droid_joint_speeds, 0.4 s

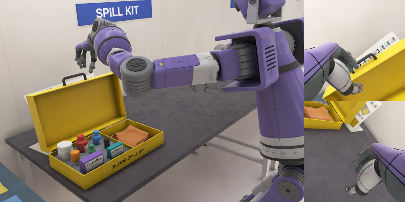R joints 97 73 -92 117 71 -43 14, 457 -228 173, 0 0 -100, 81 59 0, 36, tips 15 21 125, 24 72 126, 6 72 125, -10 40 66. L joints 97 56 -55 86 58 -67 27, 639 336 382, 26 1 -97, -97 -2 -26, 36, tips 15 -22 124, 24 -72 126, 6 -72 125, -10 -40 66. Torso joints 483. Base. Camera -342 999 649, 64 -68 -35, -74 -67 -4

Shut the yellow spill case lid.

[0.00, 0.00, 0.00, 0.01, -0.01, 0.00, 0.01, 0.63, 0.000, 0.000, 0.000, 0.000, 0.000, 0.000, 0.000, 0.000, 0.000, 0.000, 0.000, 0.000, 0.09, -0.37, -0.02, -0.62, -0.05, 0.14, -0.27, 0.65, 0.000, 0.000, 0.000, 0.000, 0.000, 0.000, 0.000, 0.000, 0.000, 0.000, 0.000, 0.000, 0.000, 0.000, 0.000, 0.000]
